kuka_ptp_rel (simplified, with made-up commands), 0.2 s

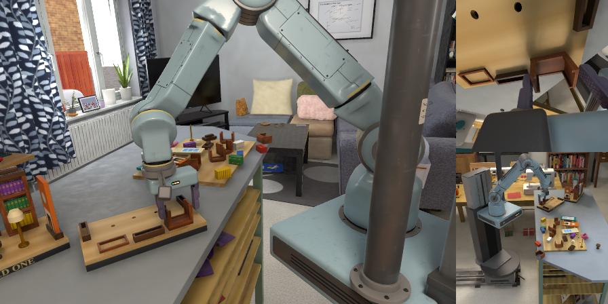R joints -37 38 29 112 -40 44 77, 302 404 63, -1 0 -100, -5 -100 0, 68. Torso joints 563. Camera -281 599 393, 80 -50 -32, -54 -84 -4

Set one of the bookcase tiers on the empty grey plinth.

PTP_REL {A1 1.75, A2 -0.84, A3 2.36, A4 -0.50, A5 -0.91, A6 2.42, A7 -0.51}
